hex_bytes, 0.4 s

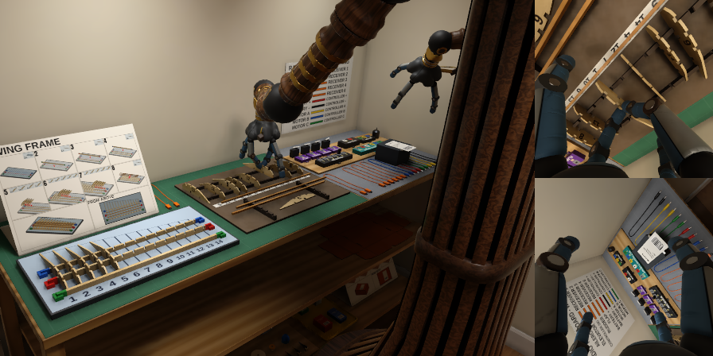R 610 391 1828, -2 77 64, -75 41 -51, 195, tips 0 -110 179, 109 0 179, 0 109 179, -109 0 179. L 11 651 1610, 0 100 0, -75 0 -66, 0, tips 0 8 177, 116 0 177, 0 -8 177, -117 0 177. Base. Camera 1483, 2 40 92, 100 -5 0

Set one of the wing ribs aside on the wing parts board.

8008008008008008000008008008008008008008008008008008008007F17EC8AA81A7CC83BFFF800800800800800800800800800800800800800800800
